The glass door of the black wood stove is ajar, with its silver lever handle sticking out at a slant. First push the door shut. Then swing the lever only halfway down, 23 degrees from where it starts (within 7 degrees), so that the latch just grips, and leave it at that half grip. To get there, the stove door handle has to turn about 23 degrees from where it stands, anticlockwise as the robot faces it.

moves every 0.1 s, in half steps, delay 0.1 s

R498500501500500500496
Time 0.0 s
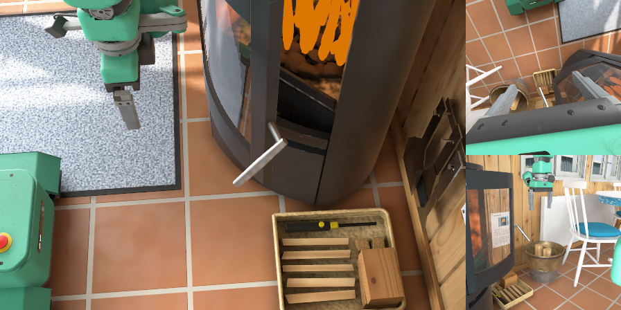C561 R460697386501600500493500600110e416589389

R503506501497500495500
R507514501496500489490
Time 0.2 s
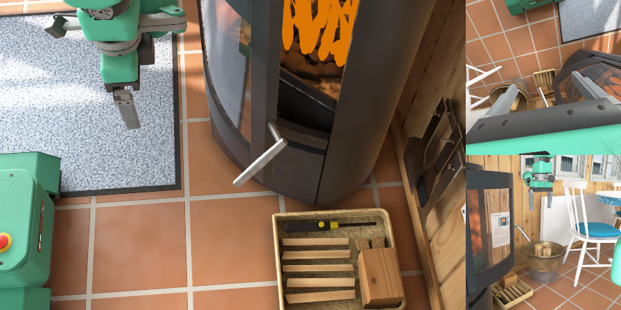C561 R460698385502600499493501600106e416589390

R517528502493498479500
R525546500489496472492
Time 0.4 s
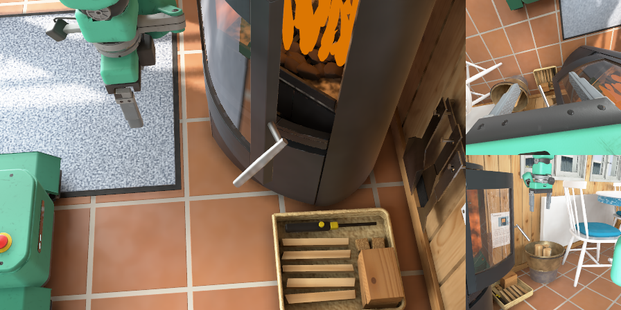C561 R462700385509600497492503600098e415590391

R532558500488496466500
R538562499486496462493
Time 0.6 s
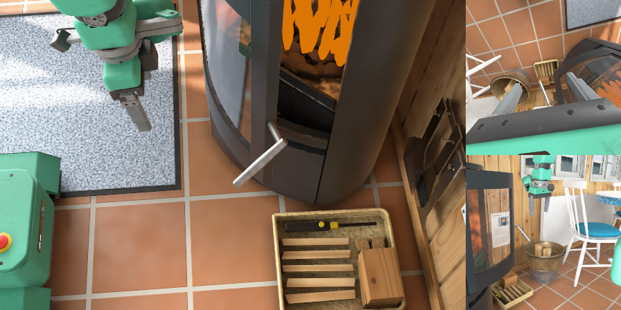C561 R466706385520598493491509599090e415594395

R537564500486498462500
R539560501486496462492
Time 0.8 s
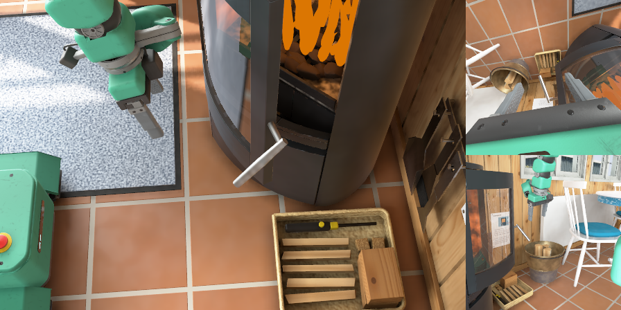C561 R470713385533594489492515599083e416601401

R537560498486496462500
R539558497486496462492
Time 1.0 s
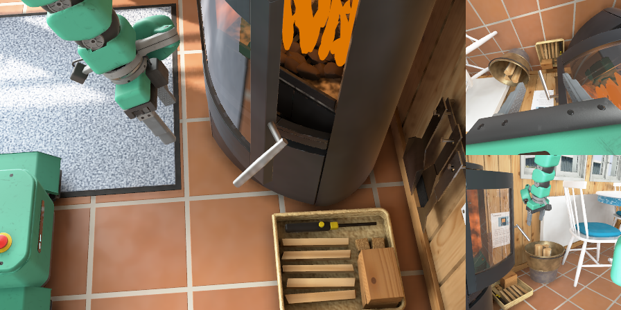C561 R474719385544588485493520598075e416609407

R541560496486498462500
R542558493486498462493
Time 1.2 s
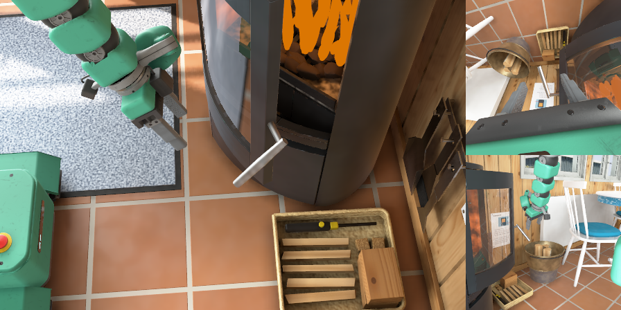C561 R478726385555581481495525597067e417620414

R541552491486496462500
R537546493486496462496e493616524
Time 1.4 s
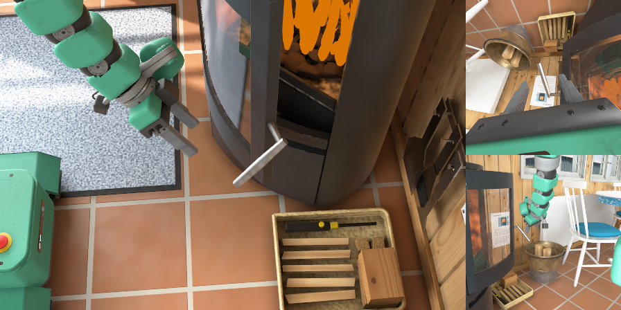C561 R483732384565573479498530595060e415633420

R528530493488496466500
R518518495490496474500
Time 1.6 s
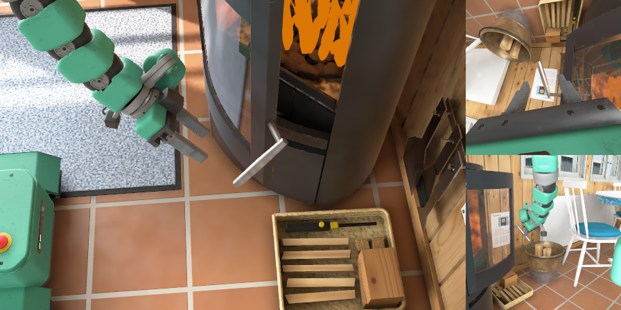C561 R486736383574563477500534594056e414643423

R510506497492498482500e509536491
hold
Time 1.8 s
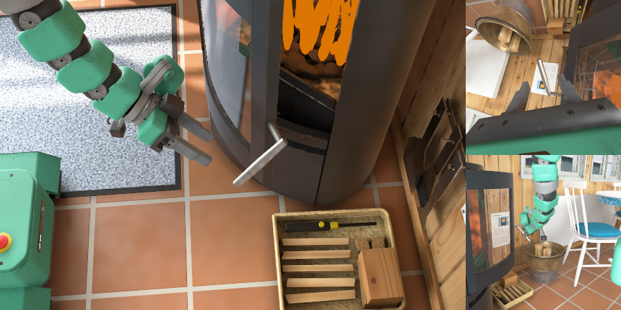C561 R487736383578558476502537593056e414647424

hold
hold
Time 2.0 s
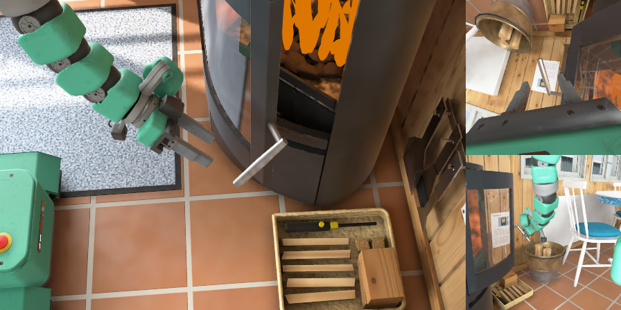C561 R487737383578557475502537593056e414647424

hold
hold
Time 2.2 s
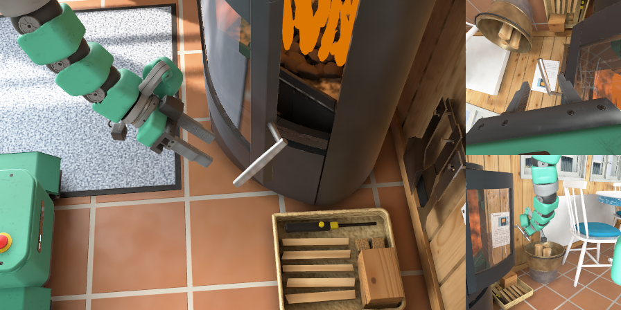C561 R487736383579557475502537593056e414647424

hold
R499502503
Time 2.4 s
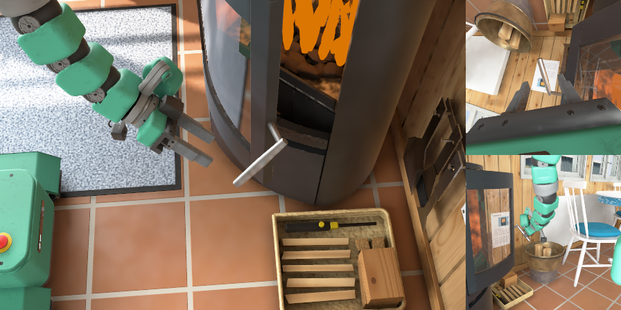C561 R487736383579557475502537593056e414647424

hold
hold
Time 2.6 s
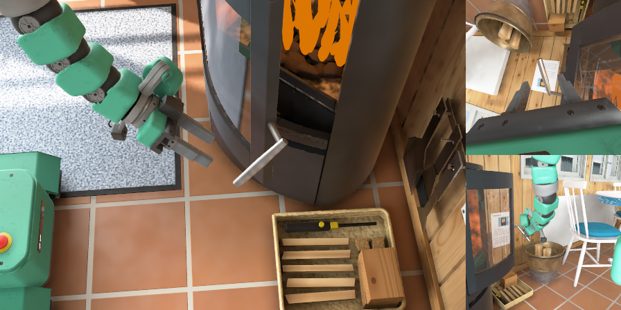C561 R487737383579557475502537593056e414648424

R503502501500500500497
R514512497501498497500
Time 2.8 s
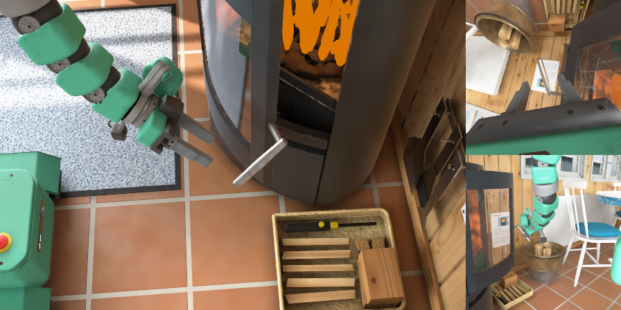C561 R487737383579557475502537593056e414648424

R528526489
R548542483500496496500
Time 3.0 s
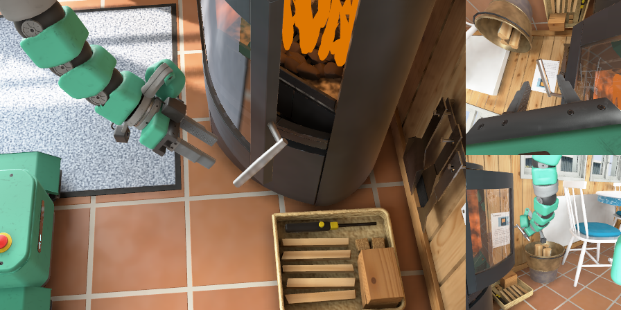C561 R490739382579556475502537593053e417650420

R559552479500496496495
R554552477500496496500
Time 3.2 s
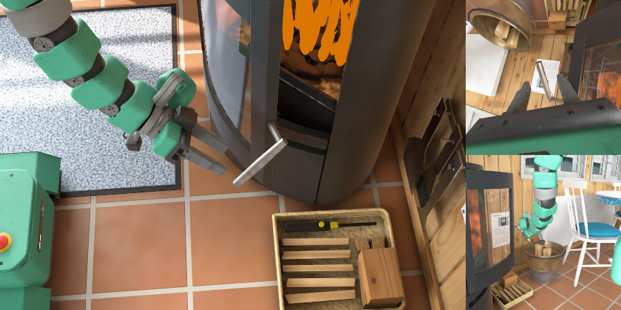C561 R496745379580555476502538592048e423654412

R546538484502494495500
R531528490
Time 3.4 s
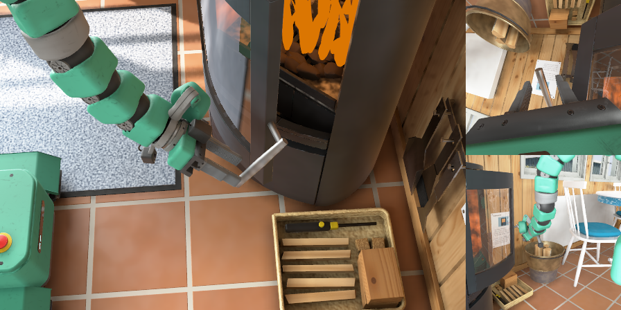C561 R501749377581554476502538592048e428658405

R521516493
hold
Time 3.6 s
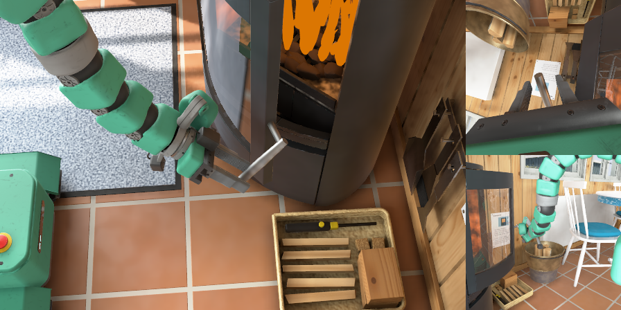C561 R504751376582553477501538593048e429660402

R502504499
hold
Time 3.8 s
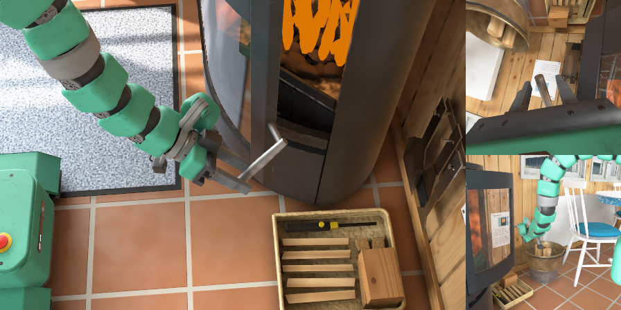C561 R504751376582553478501538593048e430660401

R498502501499500498460
R499500503499500498460
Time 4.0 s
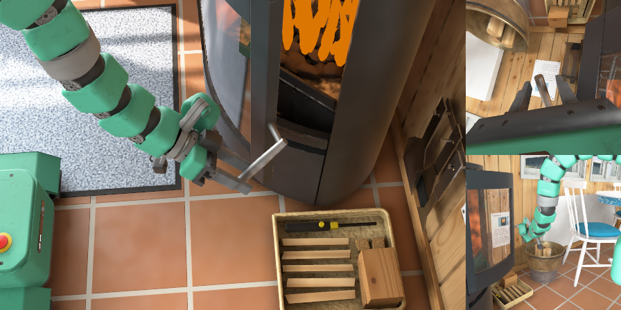C561 R504751376582553478501538593048e430660401

R499500503500500500460
R498500501500500500470
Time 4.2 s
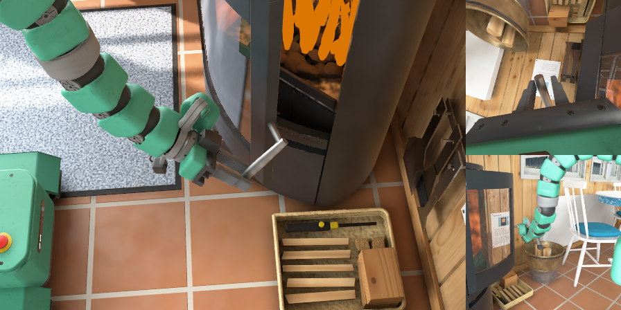C561 R504751375582553477501538593016e430660401

hold
hold
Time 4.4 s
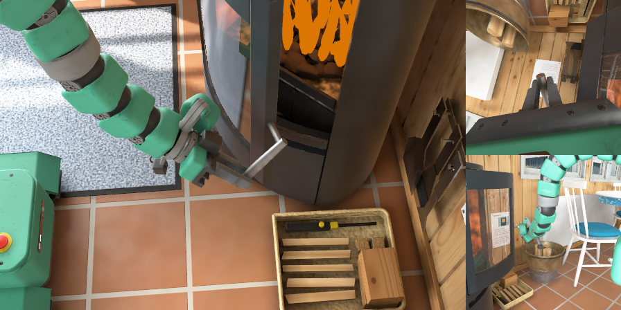C561 R504751375582552477501538593016e430660401

hold
hold
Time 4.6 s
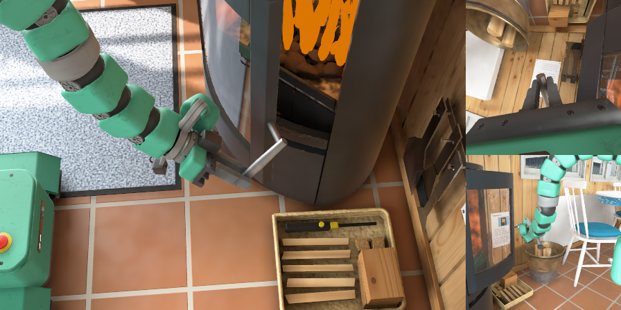C561 R504751375582552477501538593016e430660401

R509500509500496500500
R526500513500492500500
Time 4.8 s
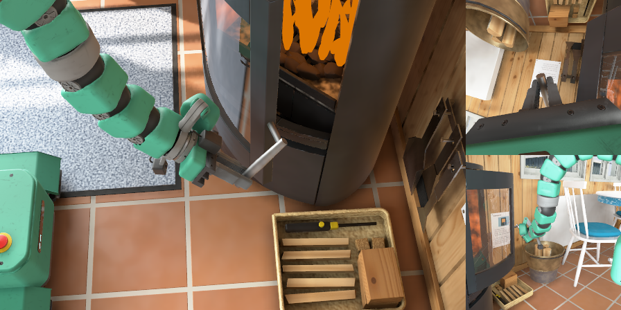C561 R505751376582552478501538593016e430660400

R548500521500486500500
R567500529500480500500
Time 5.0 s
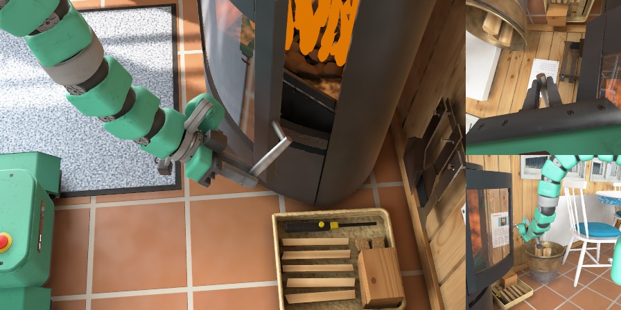C561 R509752377583553482497537593016e432661397

R585496542500472500500
R594496551499468498500
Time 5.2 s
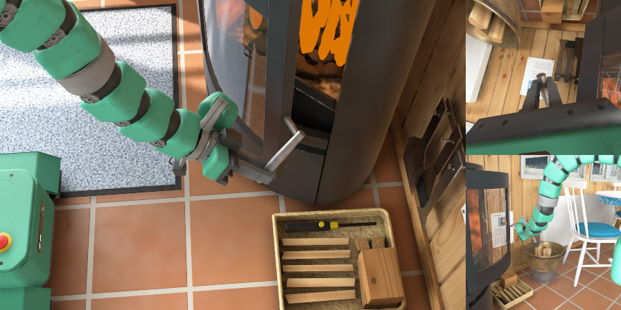C561 R518752380583554490488536592016e436662390

R594494558500468496500
R588494561499468494500
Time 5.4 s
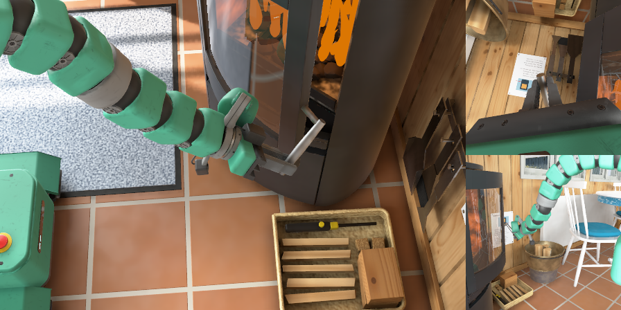C561 R529752386584555499478536591016e440666384

R580494563497470495500
R571494562497472495500
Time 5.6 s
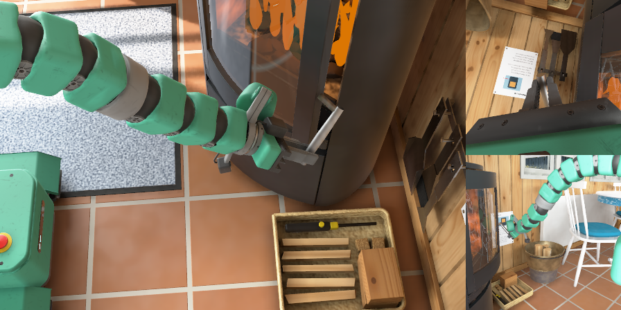C561 R538752391584554508468536588016e443671380

R558494555500476496500
R545494548500480496500
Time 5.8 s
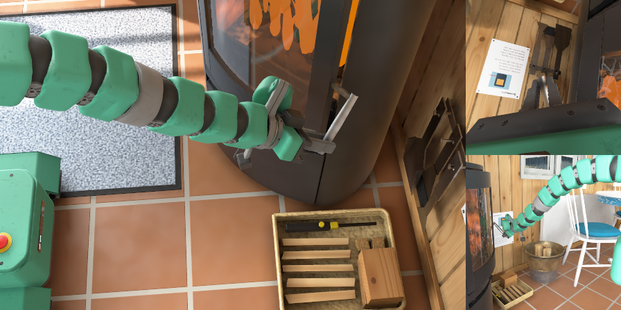C561 R544752397583554515461536585016e445676378

R537496541499484494500
R528496535499488494500
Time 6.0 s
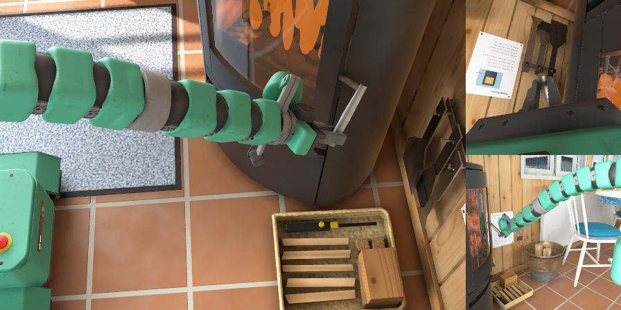C561 R549752401582554520456536582016e446682378

R515496524500492496500
R509496516
